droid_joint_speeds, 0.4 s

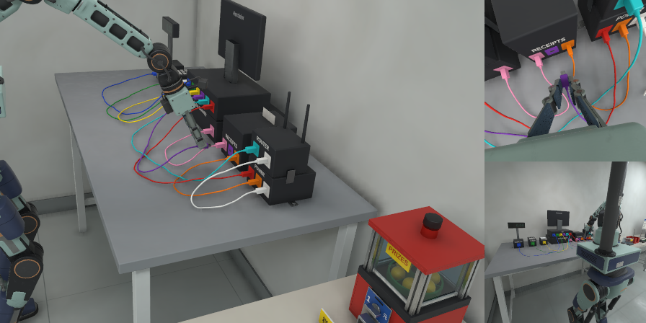R joints 60 55 40 85 -37 29 -8, 618 -336 943, 44 -4 -90, -7 -100 1, 17. Torso joints 418. Base. Camera 163 -1550 1547, 40 80 -46, 91 -41 8

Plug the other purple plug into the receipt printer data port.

[-0.16, 0.31, 0.02, -0.34, -0.06, 0.07, -0.16, 1.00, 0.001, 0.000, 0.000, 0.000]
